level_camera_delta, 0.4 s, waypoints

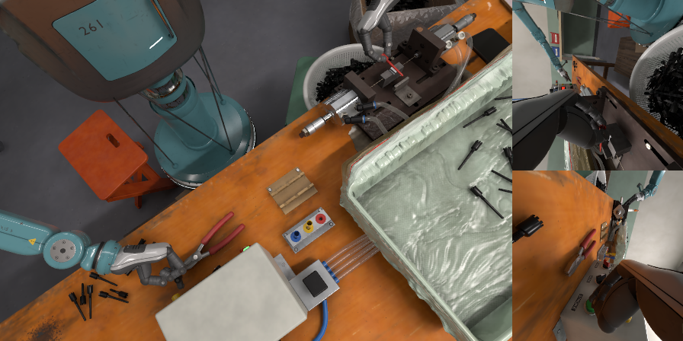R -272 660 3, 46 59 -66, 84 -4 55, 0, tips 21 44 80, 17 48 125, 6 44 74. L 207 653 530, 36 76 -54, 85 -3 52, 5, tips 16 -36 125, 22 -57 126, 4 -55 125. Camera 1448, -15 93 35, 99 16 0

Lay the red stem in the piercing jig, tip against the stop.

R500500500t500500500i500500500m500500500 L501518499495500496495t502488496i499509497m500504498
